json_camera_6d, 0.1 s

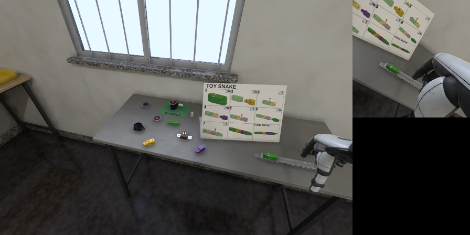R 462 179 584, 0 78 63, 35 -59 73, 87, tips 22 -7 177, 22 139 178, 9 62 106, -14 57 94, -30 55 85. Base. Camera 678, 0 -78 -63
{"arm": {"position": [0.462, 0.179, 0.584], "rotation": [-0.938, -0.218, 0.270, 0.347, -0.587, 0.731], "gripper": 0.087, "thumb": [0.022, -0.007, 0.177], "index": [0.022, 0.139, 0.178], "middle": [0.009, 0.062, 0.106], "ring": [-0.014, 0.057, 0.094], "little": [-0.030, 0.055, 0.085]}, "base": [0.000, 0.000, 0.000]}

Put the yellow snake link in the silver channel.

{"arm": {"position": [0.424, 0.170, 0.599], "rotation": [-0.955, -0.186, 0.231, 0.297, -0.598, 0.745], "gripper": 0.073, "thumb": [0.022, 0.003, 0.177], "index": [0.022, 0.128, 0.178], "middle": [0.008, 0.062, 0.105], "ring": [-0.014, 0.057, 0.094], "little": [-0.030, 0.055, 0.085]}, "base": [0.000, 0.000, 0.000]}
